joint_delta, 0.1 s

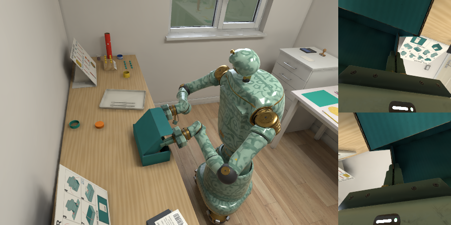R joints 56 33 -66 121 10 -95 106, 595 -123 135, 97 0 -23, 2 100 7, 2. L joints 68 29 -80 120 23 -117 127, 580 110 135, 96 12 -24, -14 99 -8, 2. Torso joints 241. Base. Camera 785 866 972, -23 -75 -62, -97 24 6

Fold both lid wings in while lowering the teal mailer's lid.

R474527436475315581551498 L488512409473341534544498 B500500500
